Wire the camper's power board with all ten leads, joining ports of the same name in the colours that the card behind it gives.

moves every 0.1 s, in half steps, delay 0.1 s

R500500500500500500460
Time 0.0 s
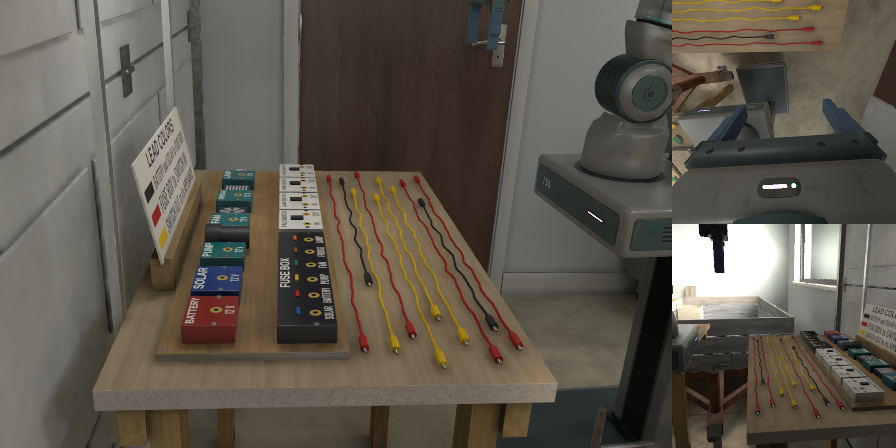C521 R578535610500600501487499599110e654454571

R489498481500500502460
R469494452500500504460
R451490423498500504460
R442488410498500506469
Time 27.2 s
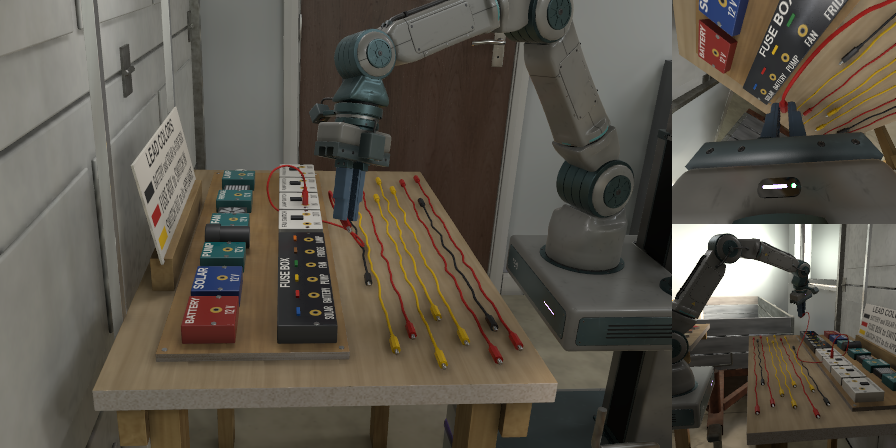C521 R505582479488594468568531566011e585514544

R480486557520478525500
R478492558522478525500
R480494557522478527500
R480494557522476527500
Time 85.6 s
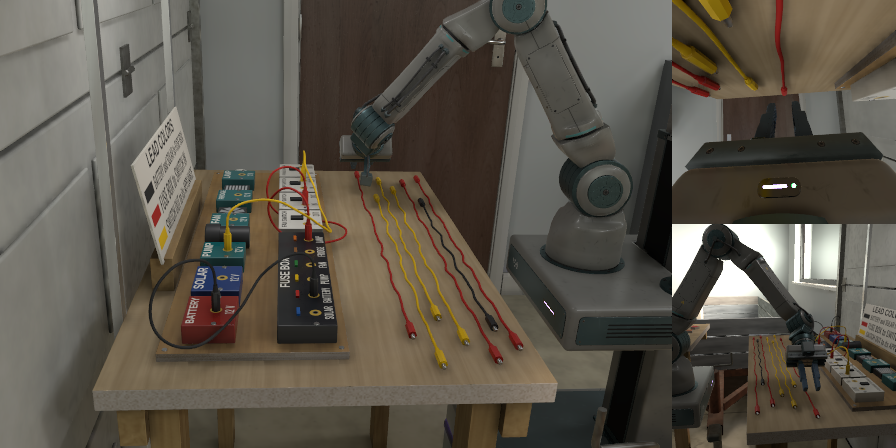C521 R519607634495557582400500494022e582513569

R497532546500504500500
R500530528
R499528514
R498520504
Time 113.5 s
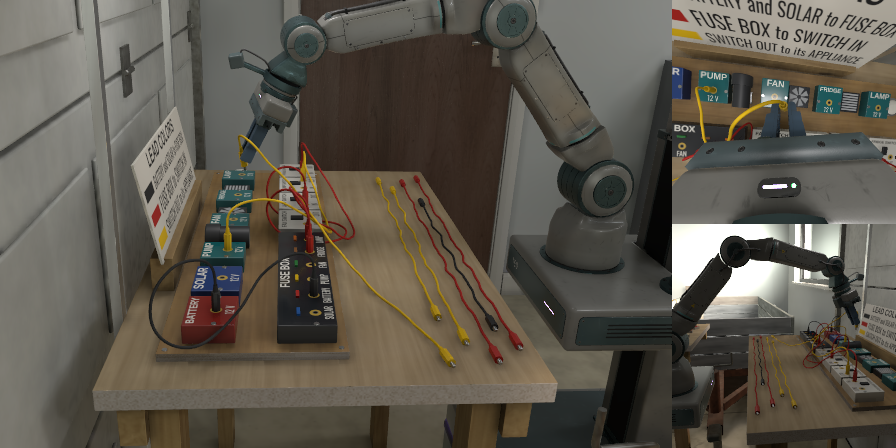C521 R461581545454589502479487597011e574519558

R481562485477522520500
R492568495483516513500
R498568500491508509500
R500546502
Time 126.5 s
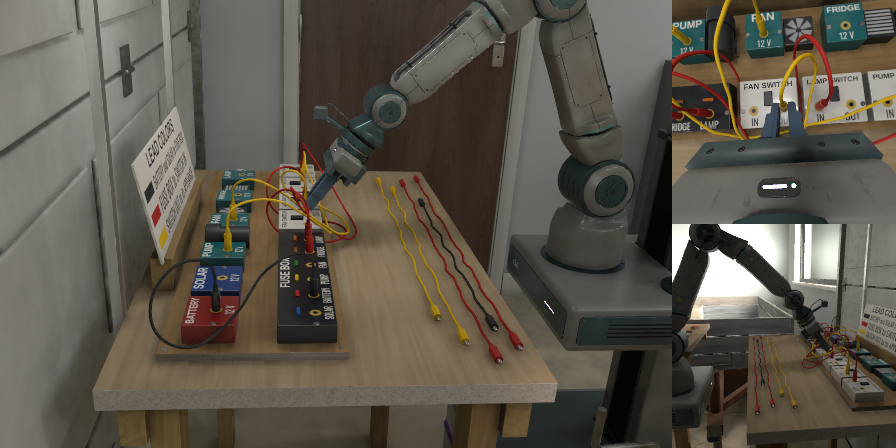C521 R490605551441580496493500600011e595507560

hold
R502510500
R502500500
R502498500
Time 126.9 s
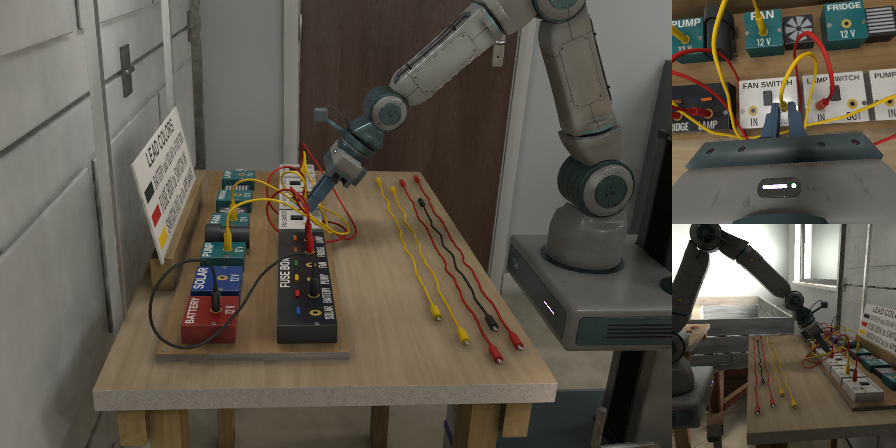C521 R490605551441581496493499600011e595507560

hold
R500496502
hold
R500496502500500500511
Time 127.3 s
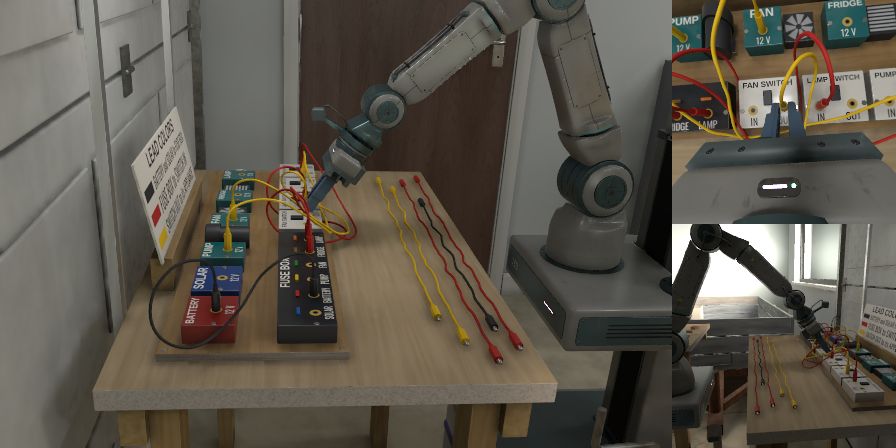C521 R490605551443582496493499600011e595507560

hold
R502498500
hold
hold
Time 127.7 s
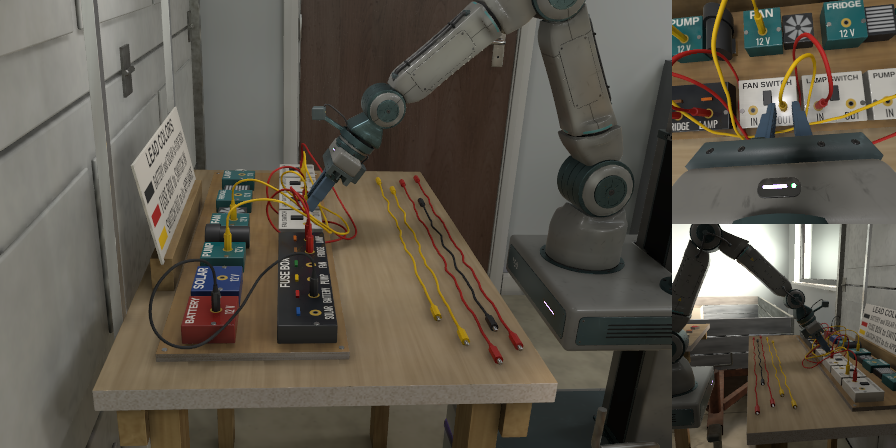C521 R490605551442582496493499600022e595507560

hold
R518472505
R537446512502498498500
R543438517509490491500
R535452520519482483500
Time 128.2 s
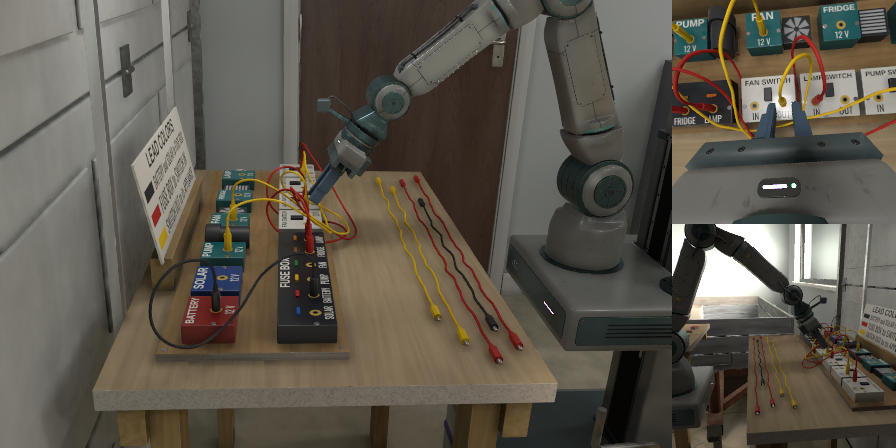C521 R494599552443582497492499600022e601504561

R528460524523478478500
R528460528525478478500
R528462532525478478500
R528464536525478478500
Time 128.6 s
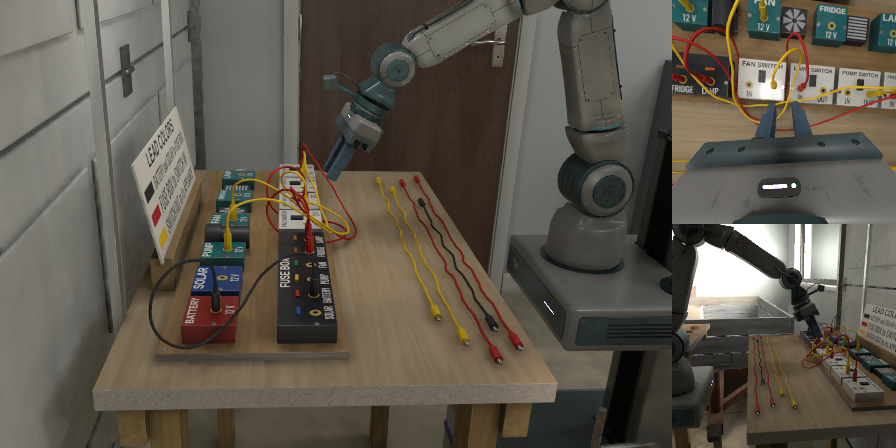C521 R501590557454589502478486596022e607503563

R529470542523478478500
R527478546525478478500
R525484548525478480500
R523488551525476480500
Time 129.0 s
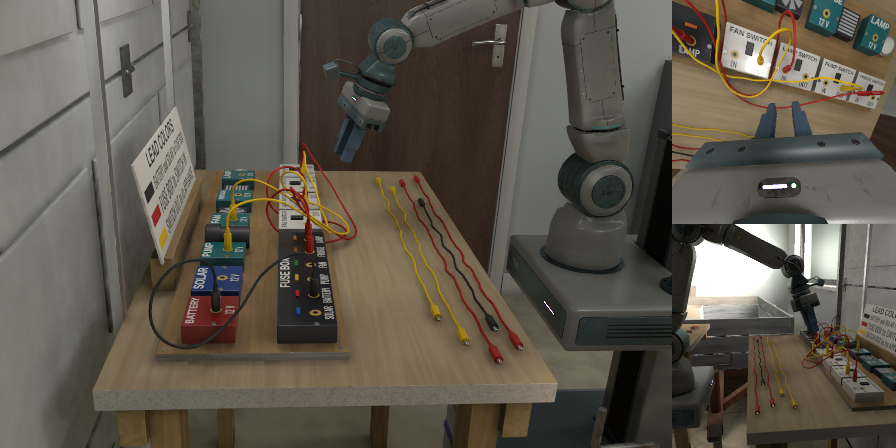C521 R507583565468594512460475588022e609502564

R523494553525478478500
R523498553525478478500
R523502553523478478500
R522504555523478478500
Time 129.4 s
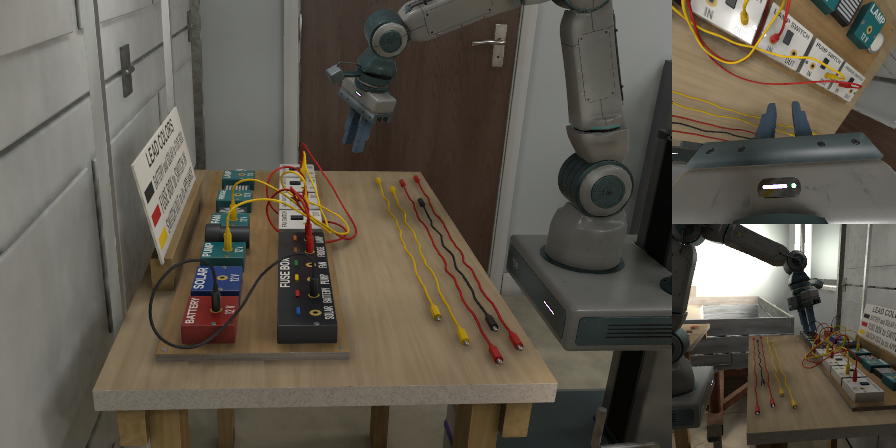C521 R512582576479595525442468575022e608502564

R520506555525478478500
R520508555525478480500
R522512555525478480500
R521514553525478478500
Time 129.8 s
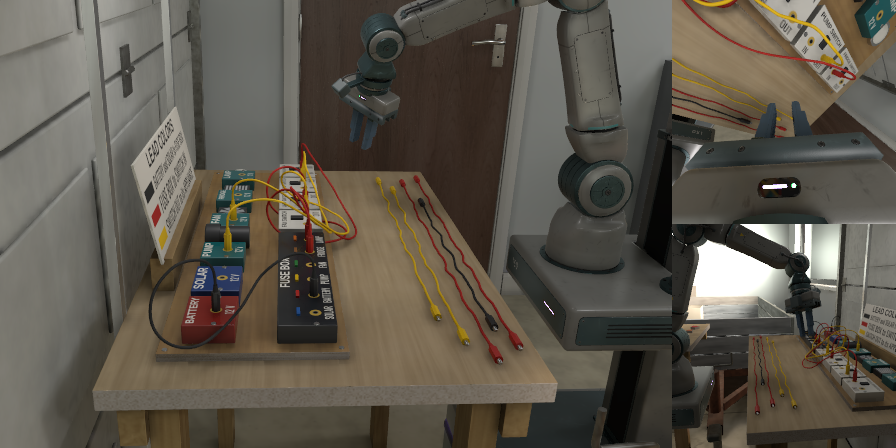C521 R516583587488592538426466558022e607503565

R519518551525478478500
R521520551525478478500
R521524549525476480500
R521526547525476480500
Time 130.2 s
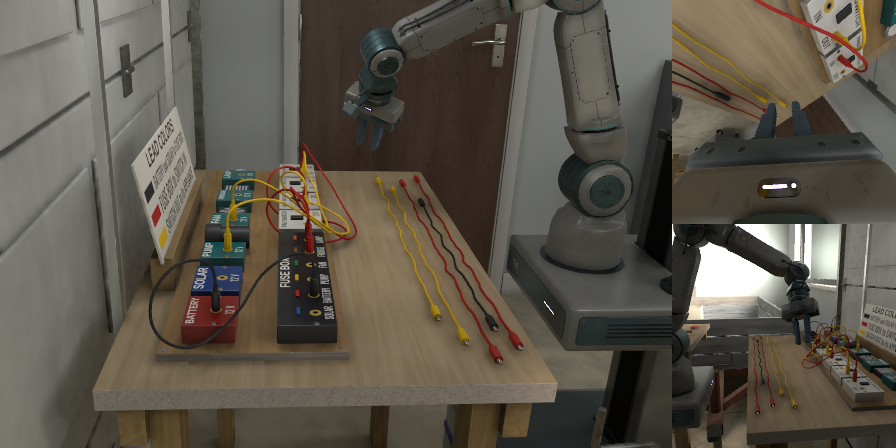C521 R521586598495585552413470540022e605503565

R519530545525478478500
R519532543525478478500
R519536541523478478500
R521538539523478480500
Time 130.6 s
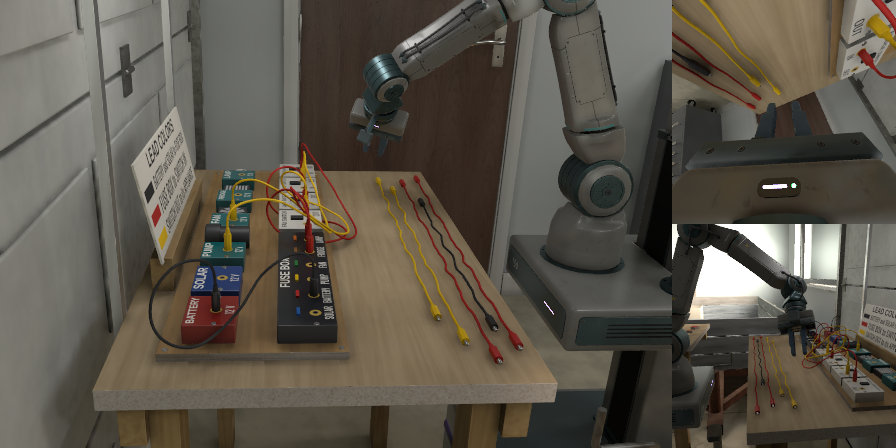C521 R525593608498575566404480520022e602504565

R518540537525478480500
R518542535525478480500
R516544535521480483500
R516544535517484485500
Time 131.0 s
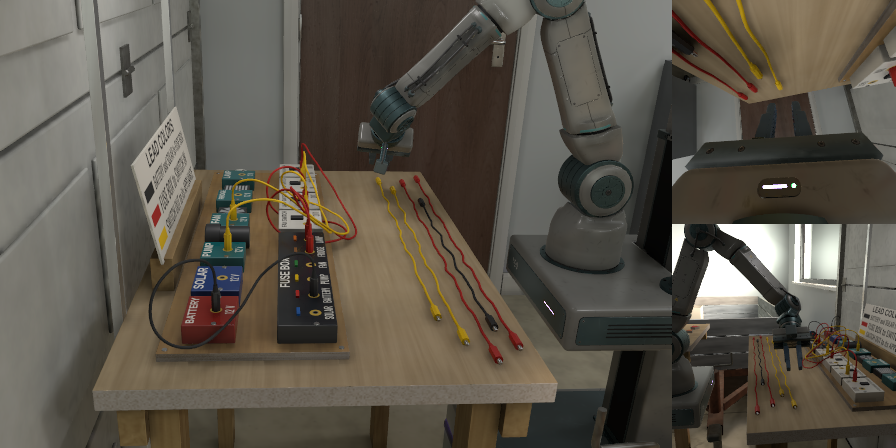C521 R529601616496563578400492502022e596506564

R511528521509492491500
R505510508
R502500500500500500500
hold
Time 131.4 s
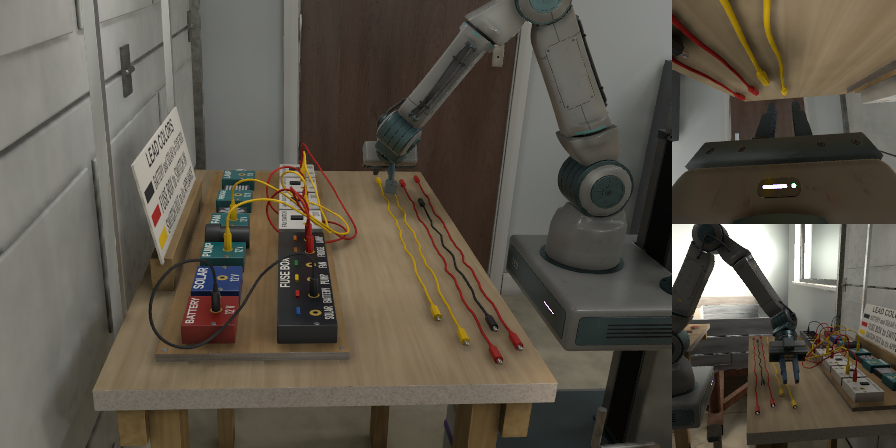C521 R531607620495557582400499494022e592508564

R500502504
R498510530
R496520554502500500500
R496530558
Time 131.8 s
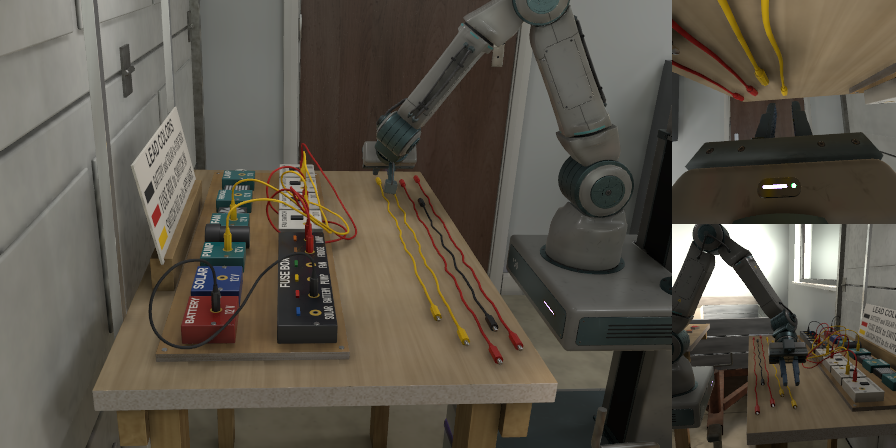C521 R531608624495557582400500494022e591509565

R497532544
R498532528
R499528514
R500518504
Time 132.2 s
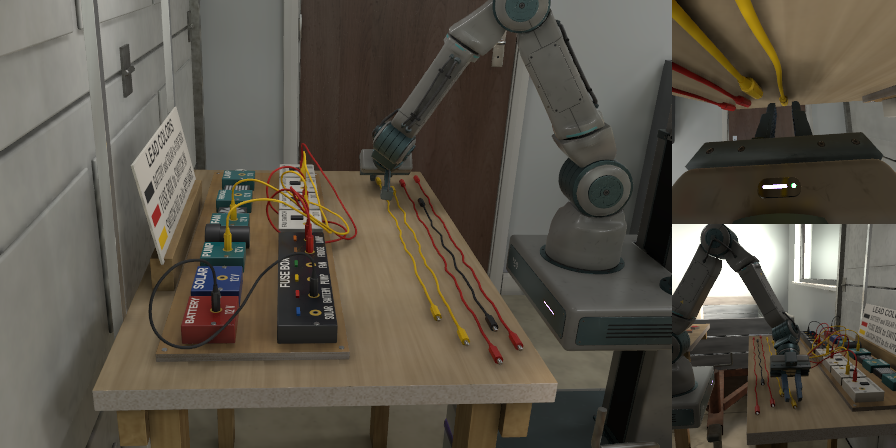C521 R530615633495556583400500494022e584512568

R500510500
hold
hold
hold
R500504500498500498478
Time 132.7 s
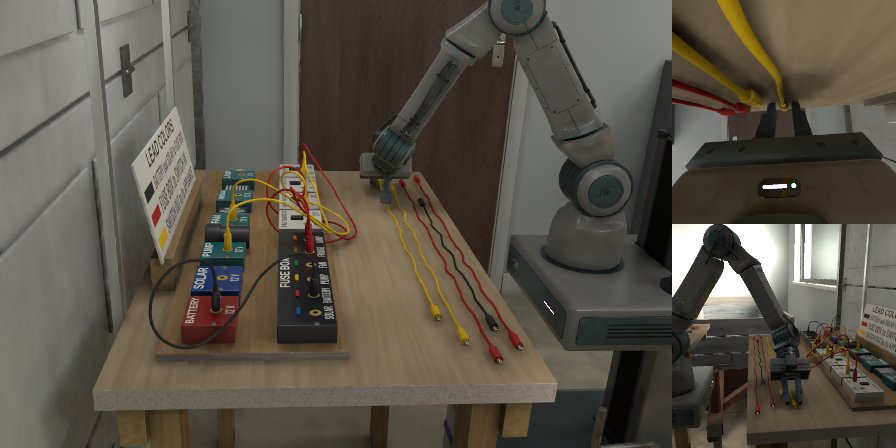C521 R530616633495556583400499494022e582513568

hold
hold
hold
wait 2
R496474496494506504500
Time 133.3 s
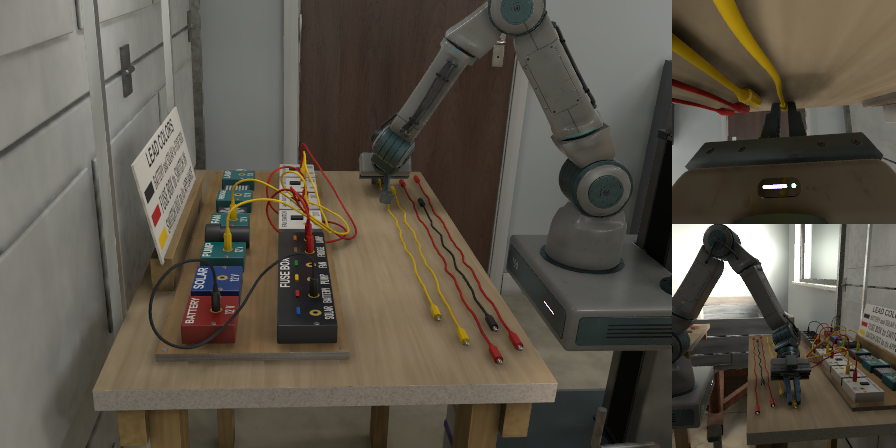C521 R530616633495556582400500494011e582513568

R487444491489512511500
R477426483481518515500
R468430476477520518500
R460432473477522522500
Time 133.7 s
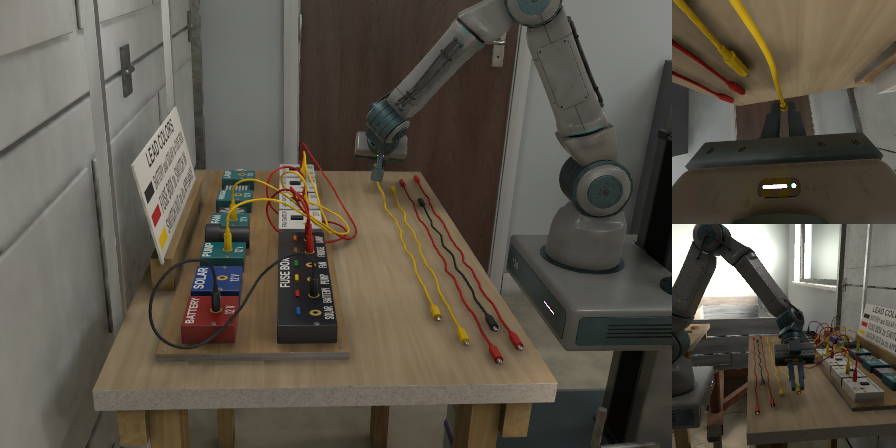C521 R527605631498564577400492504011e589509569

R458434471477522522500
R456438469475522522500
R454442467475522522500
R450448463477522522500
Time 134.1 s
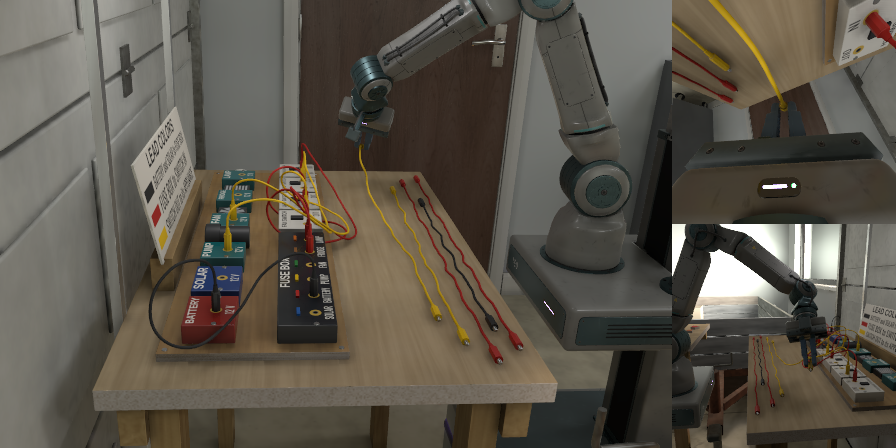C521 R518592624498576565405478522011e595507569

R445456461477522520500
R443464460475522520500
R443470458475522522500
R443476456477522522500
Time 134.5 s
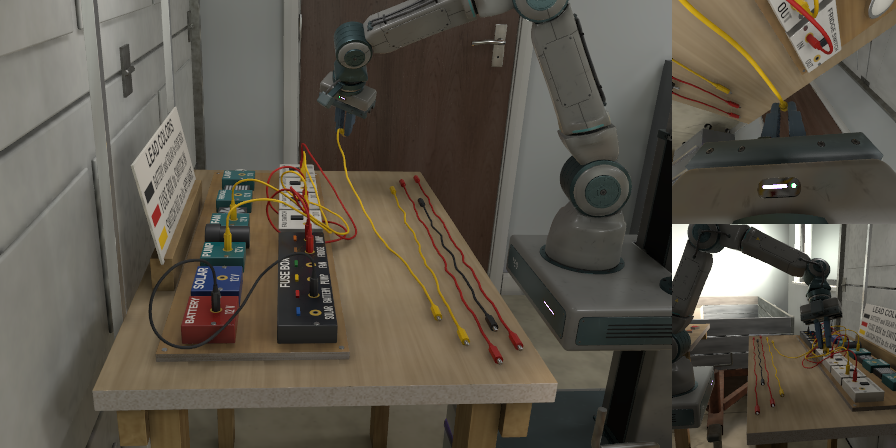C521 R507583616495586552414470541011e593508570

R441484456477522522500
R439490456475522522500
R441494456475522522500
R441494456475522522500
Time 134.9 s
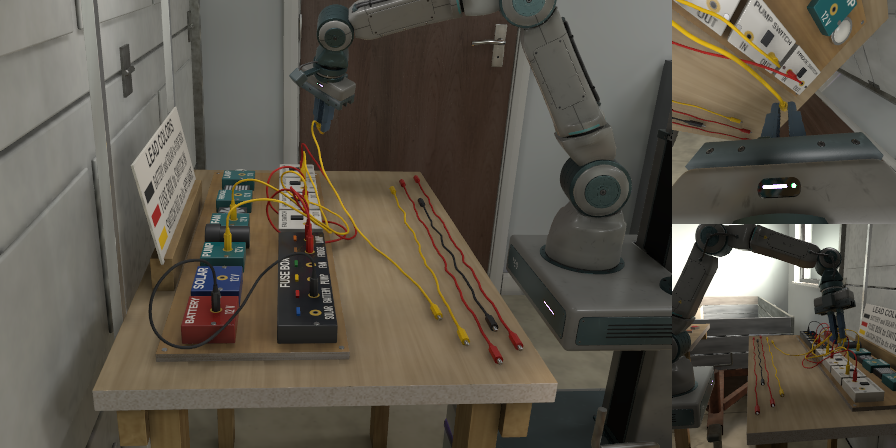C521 R496580608489591540425466557011e587510571

R441496456475522522500
R443496456475522522500
R443498456477522522500
R443496456477522522500
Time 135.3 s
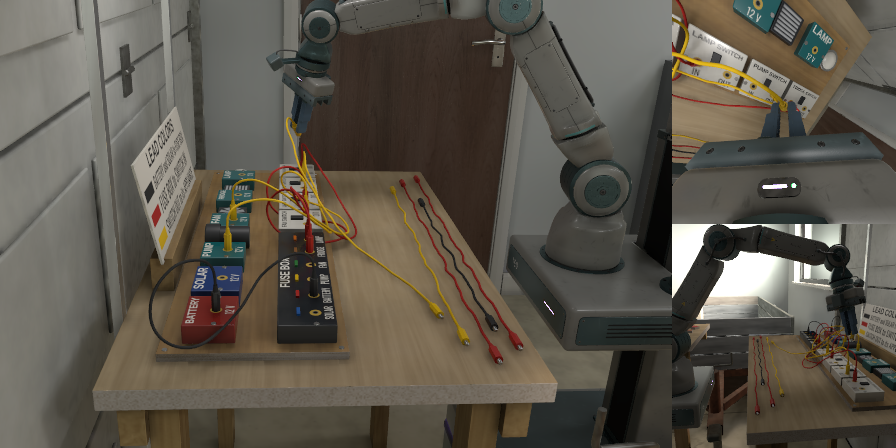C521 R482579597479595524443468576011e582514571

R441496456475522522500
R443496456475522522500
R443500458475522522500
R445504457477522522500
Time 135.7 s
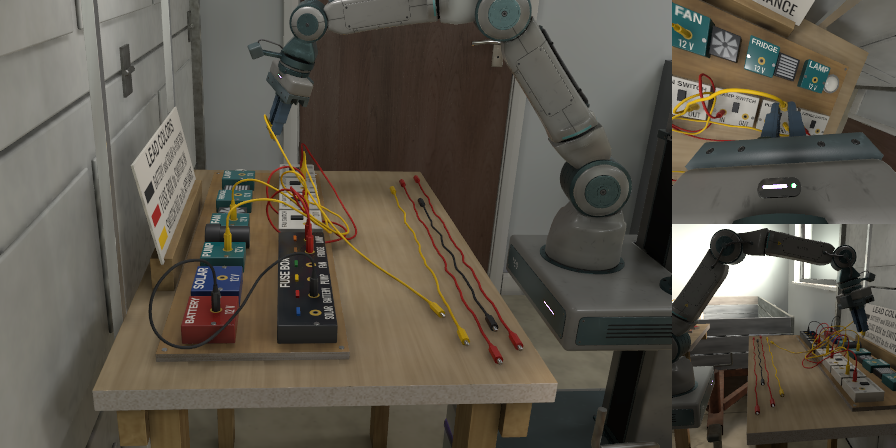C521 R470578588467594512461475589011e577517571

R447508457477522522500
R449520459475522522500
R454534465475522522500
R466552476475522522500
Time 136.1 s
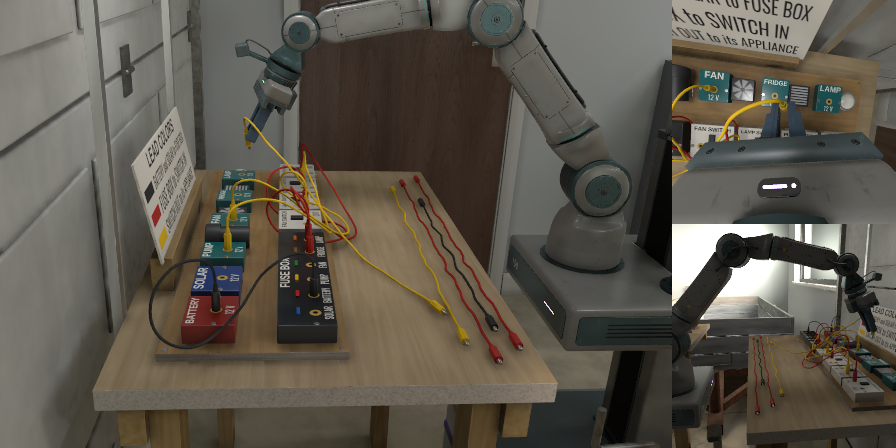C521 R459581580454589502479486597011e573519571

R479562483477520520500
R492570495485516515500
R498570500491508509500
R500544502
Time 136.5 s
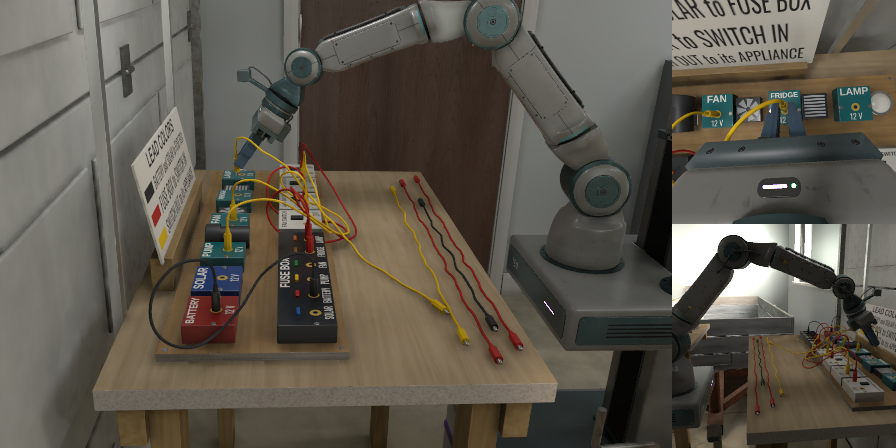C521 R455595577443582497493498600011e572520571

R500516504
hold
hold
hold
R502510498500502500500
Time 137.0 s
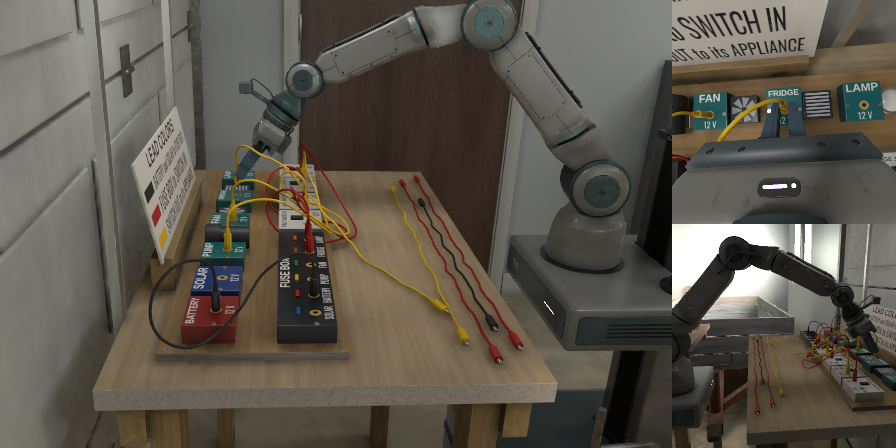C521 R455598577443582496493499600011e571521572

R502522498
R502524498
R500518500
R500514500
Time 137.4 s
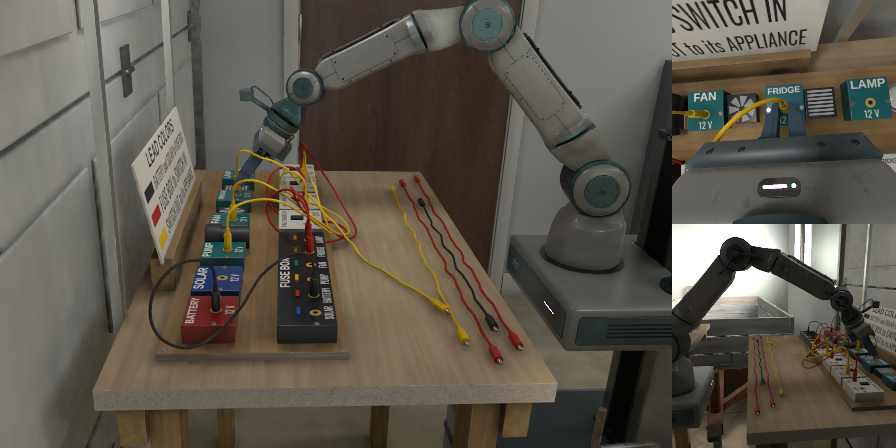C521 R455602577443582497494499600011e570522572

R500514500
hold
R500510500
hold
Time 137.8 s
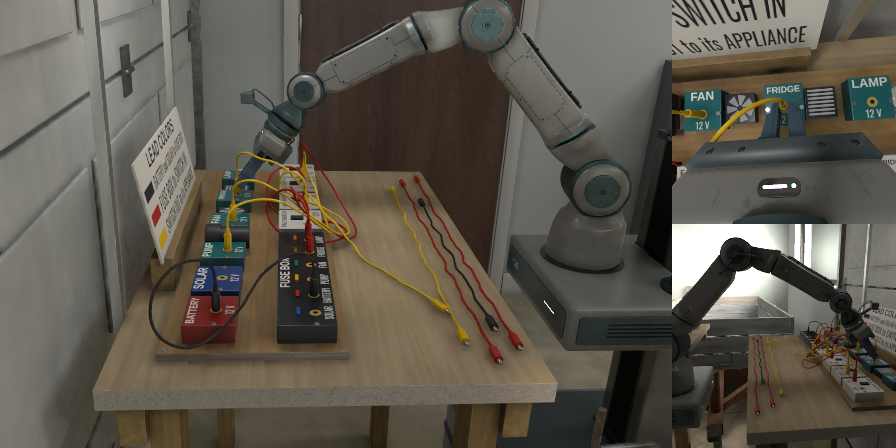C521 R455603577442581497494499600011e570522572

hold
R500516500
R500524500
R500530500
R500534500
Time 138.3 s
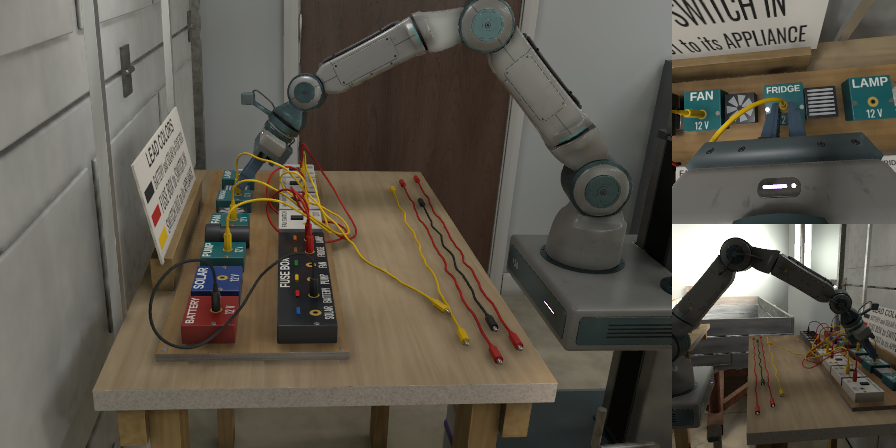C521 R455604577441581497494499600011e570522573

R500534498
hold
hold
R500510500
